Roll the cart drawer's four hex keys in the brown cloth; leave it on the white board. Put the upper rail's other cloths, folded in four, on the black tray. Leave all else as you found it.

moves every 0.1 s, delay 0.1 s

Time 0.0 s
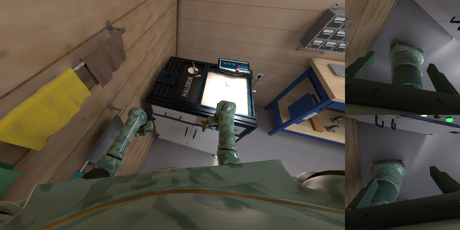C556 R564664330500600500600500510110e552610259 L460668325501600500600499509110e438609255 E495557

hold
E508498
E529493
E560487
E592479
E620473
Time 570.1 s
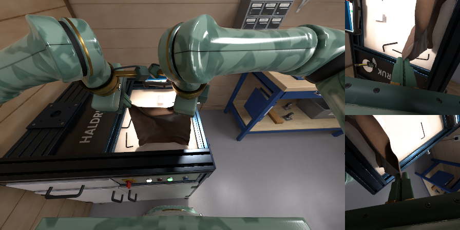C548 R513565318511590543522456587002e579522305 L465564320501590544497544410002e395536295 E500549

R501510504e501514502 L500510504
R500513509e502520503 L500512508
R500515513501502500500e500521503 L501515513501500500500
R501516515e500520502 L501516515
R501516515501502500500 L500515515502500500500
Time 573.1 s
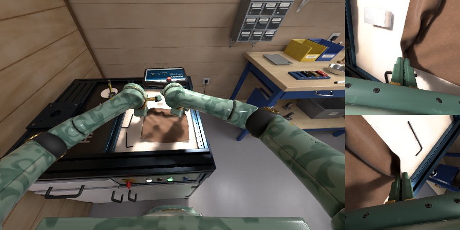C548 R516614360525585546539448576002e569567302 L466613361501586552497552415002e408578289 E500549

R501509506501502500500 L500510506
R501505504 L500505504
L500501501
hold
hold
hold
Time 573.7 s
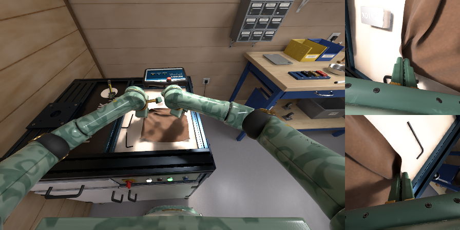C548 R517617362526585546541447575002e567568302 L466617363501585553497553415002e409580289 E500549

R501500502 L500500502
R502500505 L500500505
R502500506 L499500506
R502500506 L499500506
R502500506 L500500506
R502500505 L500501505
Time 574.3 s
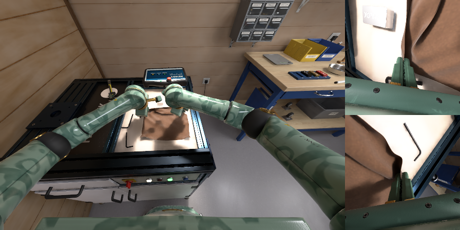C548 R518618364526585546541447574002e566568302 L466617366501585553498553415002e410579290 E500549

R502500503 L500500503
hold
hold
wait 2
R501499501500500500507 L500499501500500500510
R502498503500501500514 L500498503500500500514
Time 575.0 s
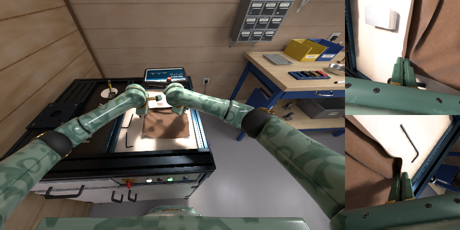C548 R518618366526585546541447575002e566567302 L466617367501585553497553415002e411579290 E500549

R502497503 L500497504
R501497503501500500508 L500497503500500500508
R502497503 L500497503
R502497503 L500497504
R502498504 L500498505
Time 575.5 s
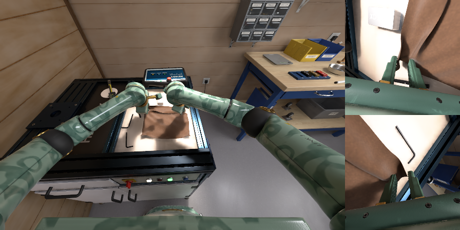C548 R519617368526585547541447574024e566567303 L466616369501585553497553415024e412578291 E500549

R503499505 L501499506
R503499505 L501499507
R503499504 L500499507
R503499504 L500499507
R503498504 L500498506
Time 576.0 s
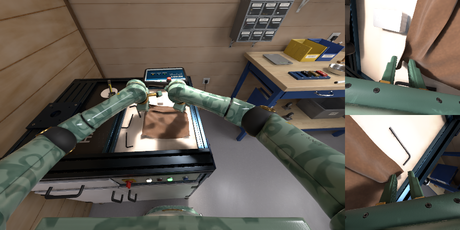C548 R520616370526585547541447574024e566566303 L466616373501585553497553415024e414577293 E500549

R501491502498500501500 L500492504497501500500
R500484500496500502500 L499485501493500500500
R500481499496500502500 L499481500491500500500
R500482499497500502500 L499482500491500500500
R499489499498500501500 L500489500
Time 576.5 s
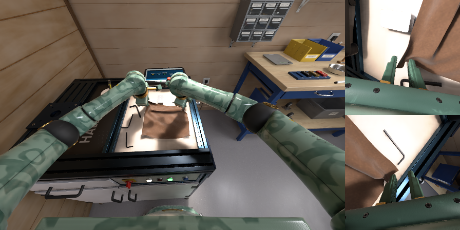C548 R521612371524587543542450576024e566563304 L466611375501588547497547412024e417572297 E500549

R500496499
hold
hold
hold
R500501501499507503500 L497501498497507502500
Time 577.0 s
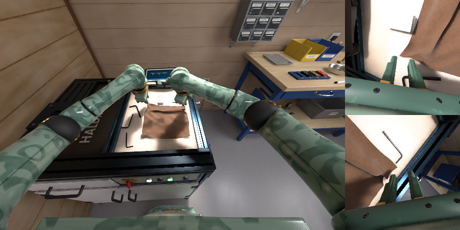C548 R521608371523588541543453577024e566562305 L466608375501591541497541409024e418570298 E500549

R499502502499514506500 L494502496495513503500
R499503503499516508500 L492502496495515503500
R499503503498516508497 L492503495495515503500
R500502502498516508500 L493502495494515503500
R500502502499516507500 L493502496494515504500
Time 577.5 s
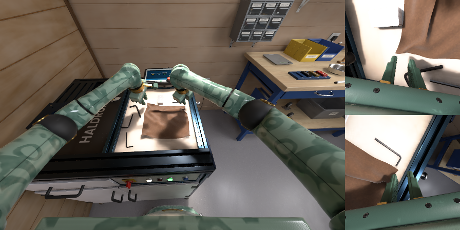C548 R521610373522592533567462564021e562561305 L462609373505595532473532409024e416569298 E500549

R499502503499516507500 L493502496495515504500
R499502503499516508500 L493502495495515503500
R499502503499516508500 L492502495494515503500
R500503503499516508497 L492502495494515503500
R499502503499516508497 L493502496495515503500
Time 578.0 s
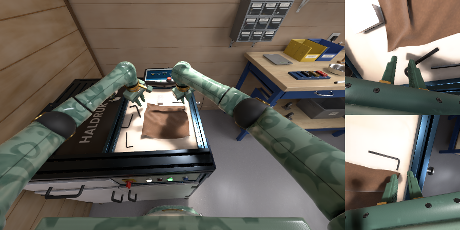C548 R520611374517595524588474540019e558560305 L458611371506598520445520419024e416567299 E500549

R498502503498516507500 L493502496495515504500
R499502503498516507500 L492502495495515504500
R499502503499516508500 L492502495494515503500
R499502503499516508500 L492502496494515503500
R499502503499516508497 L493502496495515504497
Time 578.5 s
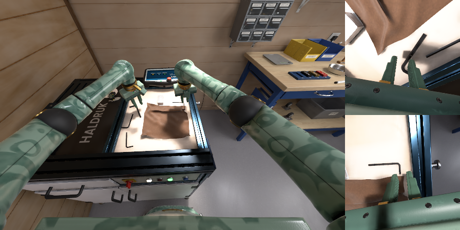C548 R520613376509598517599489511018e553558305 L454612369504600508423508437024e417565300 E500549

R498502503499515508500 L492502495495515504500
R498502503499514507500 L492501496495514503500
R500501502499509504500 L495500497497509502500
hold
L500500499
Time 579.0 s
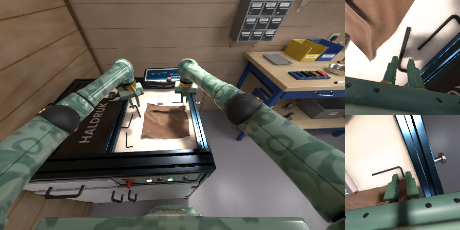C548 R519614378502599513599500488015e551556305 L450613367500600500410500456021e420564301 E500549

hold
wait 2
R499503499500498500500 L500503501
R499507499500495500500 L500507502500501500500
R499509500499494500500 L500509502
R500508500499494500500 L500508502500501500500
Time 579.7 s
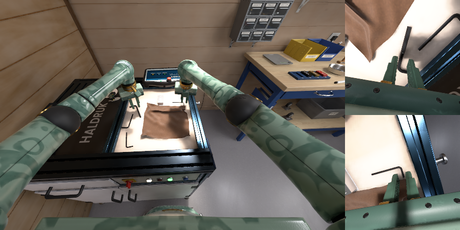C548 R519616378501599514600500492015e550557305 L450615368500600500410500456021e421564302 E500549

R500506499 L499506501
R500505499500499500500 L500505500
R500504500 L500505500
R500504500 L500504500
L500502499
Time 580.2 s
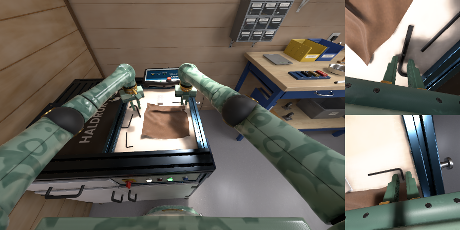C548 R519620378500599512600500497015e547557305 L450619369500600500410500457021e422565302 E500549

hold
hold
hold
R500500500
R500500500500500500496 L500499500500500500494
hold
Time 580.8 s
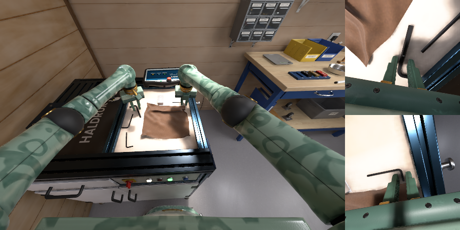C548 R519620378501599512600500497015e547557305 L450620369500600500410500457021e422566301 E500549

hold
R500500499
L500500499500500500495
hold
R500499499500500500496
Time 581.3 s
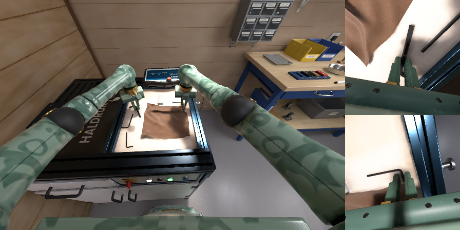C548 R519621378501599512600500497011e546557305 L450620369500600500410500457009e422566301 E500549

L500499500
hold
hold
R500500500 L500499499500500500503
L501499499500500500503
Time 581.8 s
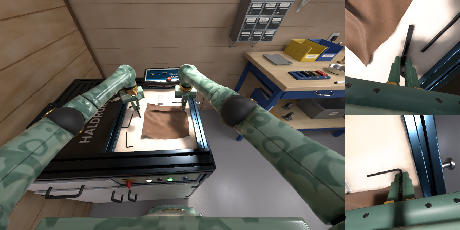C548 R519620378501599512600500497004e547557305 L450620369500600500410500457009e422566302 E500549

L500500500500500500495
L500500500
hold
hold
R500500499500500500495
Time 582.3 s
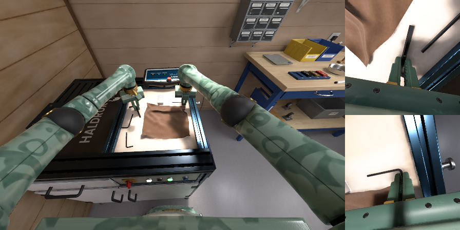C548 R519620378501599512600500497004e546557305 L450620369500600500410500457008e423566302 E500549

hold
hold
R501503500
hold
hold
hold
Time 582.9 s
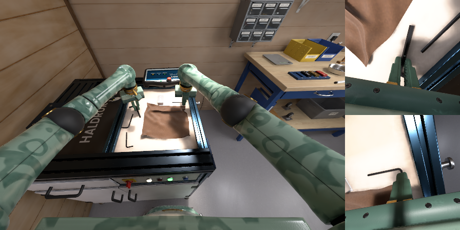C548 R519620378500599512600500498000e546557305 L450620369500600500410500457008e423566302 E500549

hold
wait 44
R501501500500500500510 L500495500
R501500500500500500508 L500490500
R500499499 L500488500
R500497499500500500504 L501488498500499500500
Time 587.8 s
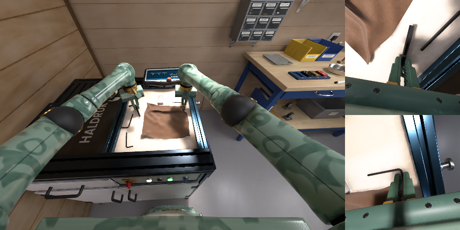C548 R519620378500599512600500497006e547557305 L450617369500600500410500457008e422565301 E500549

L507491493500494500500
L512494488500489500500
L514496486500487500500
R500499499500500500505 L515495486500487500500
L515495485500487500500
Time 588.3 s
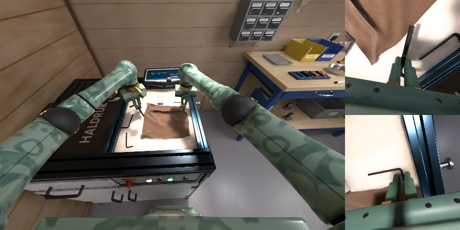C548 R519619378500599512600500498015e547556305 L455613364500600500418500443008e419565301 E500549

R500500500 L515495485500486500500
R500501500 L517498487499484500500
L520500488499483500500
R500501499 L522501488500482500500
R500501499 L521501488500482500500
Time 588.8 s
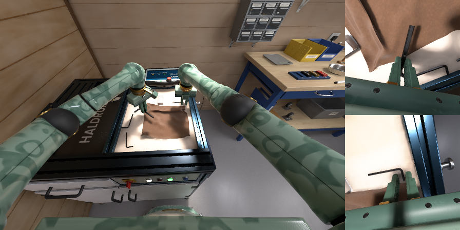C548 R519620378500599512600500498015e546556305 L465612356499600500439500421008e419565300 E500549

R500501499 L521502488500482499500
R500501500 L521502488500482499500
L521502487500482500500
R500500500 L521501488500482500500
L521501488500482500500
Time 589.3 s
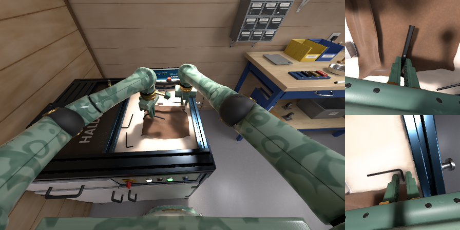C548 R519620378500599512600500497015e546556305 L475613351500600500466500406008e422566301 E500549

R500501499 L521501489500483500500
L516503493500488500500
L512506497500493500500
L509507499500494499500
L508506499500495499500
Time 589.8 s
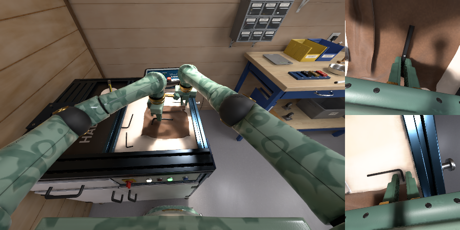C548 R519621378501599512600500498015e545556305 L485616346499600500493500400008e427566302 E500549

L505503499
L501501500500499500500
L500500500
hold
hold
L500500499
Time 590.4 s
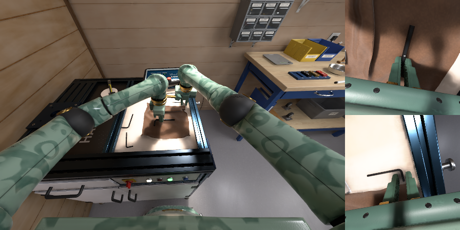C548 R519621378501599512600500498015e545556305 L487617346500600500497500400008e429567302 E500549

L500502499
R500501500499500500500e483489498 L500503499
Re473483497 L500503499
R500501499
hold
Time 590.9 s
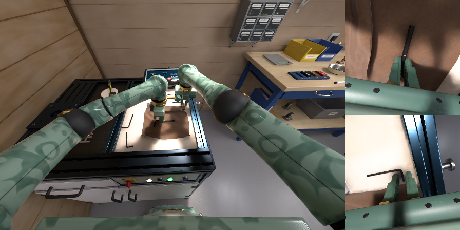C548 R519621378501599511600500498015e540552304 L487619346500600500497500400008e429568302 E500549

hold
R501501499500500500496
hold
hold
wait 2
R500501499500500500496 L500500500
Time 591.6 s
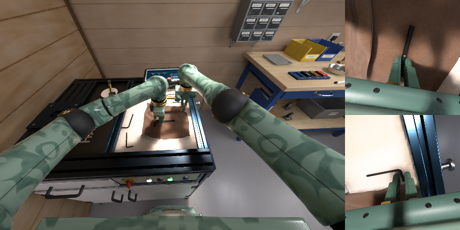C548 R519621378501599511600500498011e538551304 L487619346500600500497500400008e429568302 E500549

hold
R500501500500500500497
L500500499
hold
R500505499
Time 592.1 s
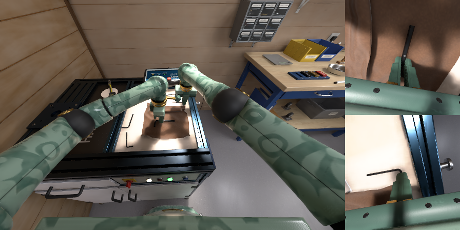C548 R519620378501599511600500498000e538551304 L487619346500600500497500400008e429568302 E500549

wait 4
L500500501
hold
hold
hold
R499502500501500500500e515511503 L500500500
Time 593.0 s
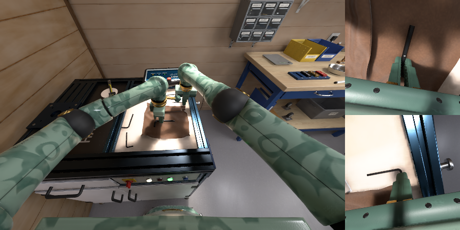C548 R519620378501599511600500498000e538551304 L487620346500600500497500400008e429568302 E500549

R499500500502500500507e529519503
R500499499e524515502
R501498499501500501510e513508501 L500500500500500500504
R500497499
R500497499501500500505 L500500499500500500510
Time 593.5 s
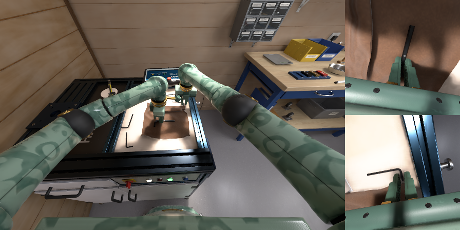C548 R519619378500599513600500498010e547557305 L487620346500600500497500400012e429568302 E500549

R500498499
R500497499 L500499499
R500495499 L500493499
R500493498 L499488499
R500491498 L499486499
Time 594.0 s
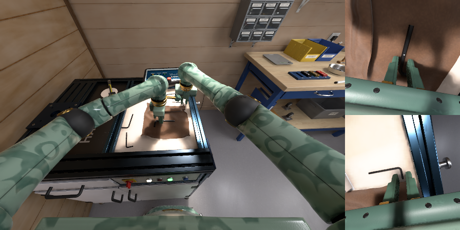C548 R519618378501599514600500498015e550557305 L487618346500600500497500400018e429567302 E500549

R500492498 L499487498
R500495499 L499492498
hold
hold
hold
R501499499 L501500499
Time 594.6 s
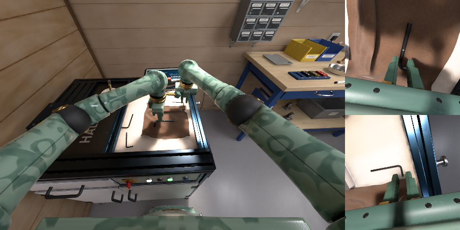C548 R519615377501599514600500498015e551557305 L487614346500600500497500400018e428564303 E500549

R502499498501501500500 L502500499 B501500502
R503500497 L503500498500501500500 B502500503
R504501496 L503499497 B503500503
R505500495499501500500 L504499496 B504500504
R506499494 L505500496500501500500 B504500506
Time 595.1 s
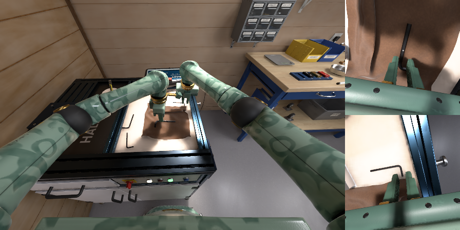C548 R520615376501599514600500497015e555559305 L488614345500600500496500400018e428565303 E500549

R500499500500500500500 L499499499500500500500 B500500499
hold
hold
R499500500 L500500501
hold
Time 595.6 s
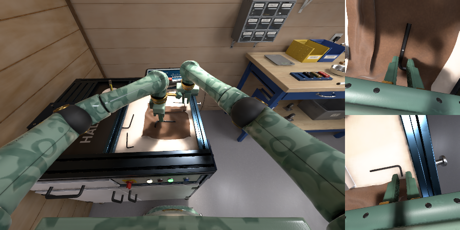C548 R521615376501599514600500496015e556560305 L488614345500600500496500400018e429564303 E500549

R500499499
hold
hold
hold
hold
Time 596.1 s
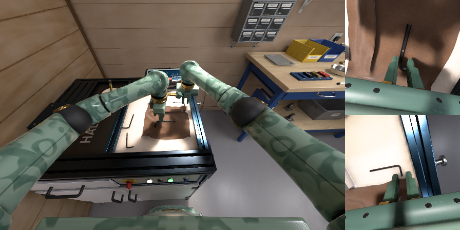C548 R520615376501599514600500496015e555560305 L488614345500600500496500400018e428564303 E500549

hold
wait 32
R498499501 L499500501 B499500499
R497499502 L498500502
R497499501 B500500500
hold
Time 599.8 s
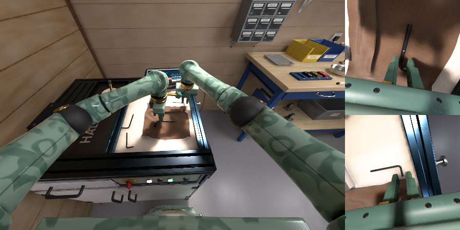C548 R520615377501599514600500496015e554559305 L488614345500600500496500400018e428564303 E500549

hold
hold
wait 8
R500498500
Re504504502 L500498499e499501502
R500498499e507510503 Le497504504
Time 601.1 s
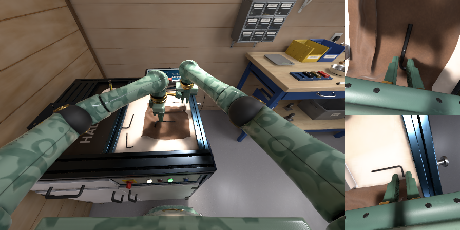C548 R519615377501599514600500496015e553558305 L487614345500600500496500400018e428564303 E500549

Re509513504 Le497506506
Re509514506 Le497506507
Re508515506 L500499500e496507508
Re508515507 Le496506508
R500499499e507514506 Le496506508
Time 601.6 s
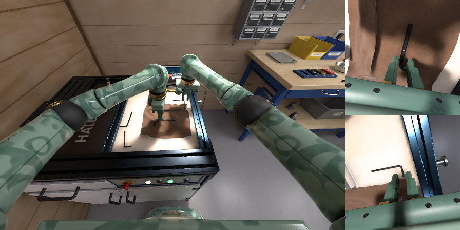C548 R520607374501599514600500496015e558558305 L487606342500600500496500400018e426560304 E500549

R500500499e505512506 L500500499e497506507
R500500499e503509504 Le498504505
R500501499e502506503 L500500500
hold
hold
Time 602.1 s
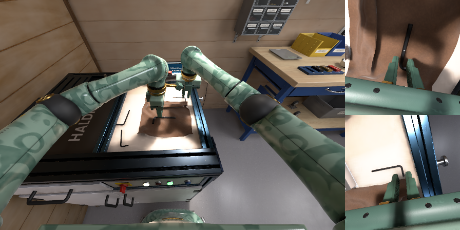C548 R519600371501599514600500496015e561557305 L487598340500600500496500400018e425555304 E500549

hold
hold
hold
R500501500498500500500 L490499497
R500502500497500500500 L480497494
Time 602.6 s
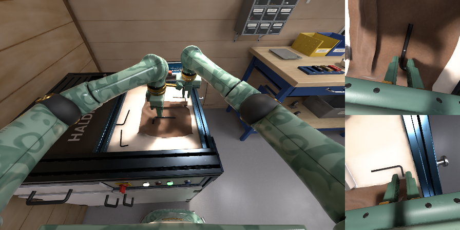C548 R519600371501599514600500496015e561556305 L487598339500600500496500400018e425555304 E500549

R499502499496499501500 L475497493
R500502499496500501500 L475497493500500500497
R501503500496500500500 L476497494
R500503501497500500500 L476497494
R500501500498500500500 L475499494
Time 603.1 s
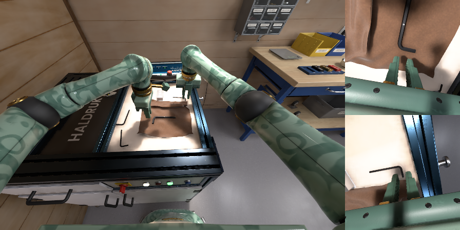C548 R520602371500600506600500497015e556554305 L473597336500600500496500400015e412554300 E500549

R500500499498500500500 L474500494
R500501500 L474501493
R500502500499500500500 L473502493
R500502499499500500500 L473501494e480504486
R500501500499500500500 L474501494
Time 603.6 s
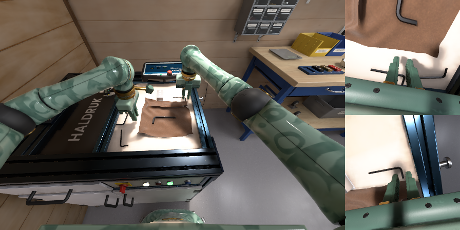C548 R520603371500600503600500497015e553552305 L459598333500600500496500400015e400554294 E500549

R500501500499500500500 L474502494
R500501500499500500500 L473501494
R500501500499500500500 L474501494
R500501499499500500500 L476501494
L485500496
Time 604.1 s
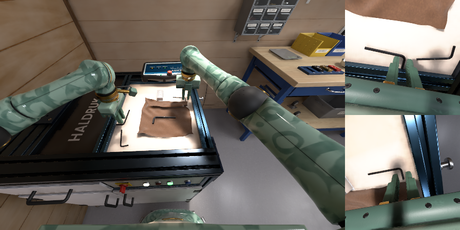C548 R520604371500600500600500497015e550551305 L444598330500600500496500400015e389555286 E500549

hold
hold
hold
R500500500500501500500 L499504499
R500501500500502500500 L499507498
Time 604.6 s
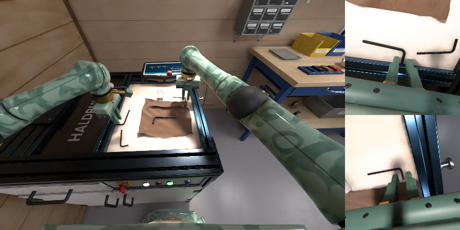C548 R520604371500600500600500496015e550550305 L442599330500600500496500400015e387555283 E500549

R500501500500502500500 L499508497
R501501500500502500500 L499508497
R500501500 L499507498
R500502500 L500504499
R500502500 L500503499
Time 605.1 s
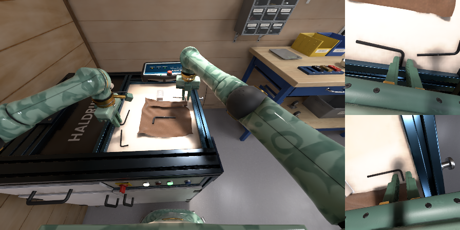C548 R520605372500600500600500493015e549550305 L441603329500600500496500400015e386558282 E500549

R500502499 L501503500
R500502499 L500503500
R500502500 L500503499
hold
hold
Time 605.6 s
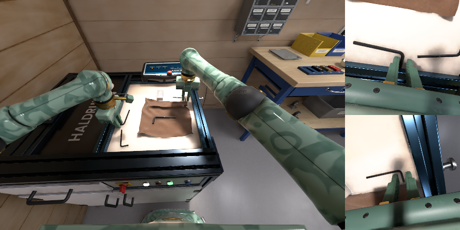C548 R520606372500600500600500493015e548550305 L441605329500600500496500400015e386559282 E500549

hold
L500500501
R500501500500500500496 L500501501500499500497
hold
L500500500500500500500
hold
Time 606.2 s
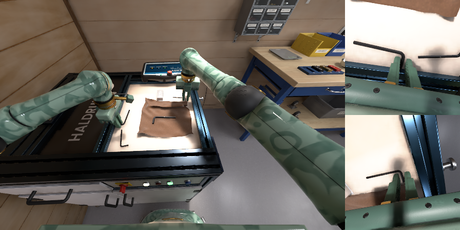C548 R520606372500600500600500493011e547550305 L441605329500600500497500400012e386559282 E500549

L500500500500500500497
hold
R500501500500500500497
hold
hold
